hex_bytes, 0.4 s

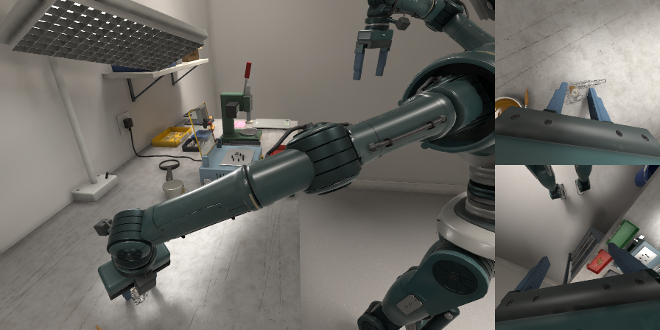R 373 111 839, 0 100 0, -81 0 -58, 110. L -236 453 365, -26 92 30, 74 -1 68, 38. Camera 476, -1 44 90, 100 3 0

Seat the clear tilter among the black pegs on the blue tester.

8008008008008008000008CD8896E38127FE7DAAD8
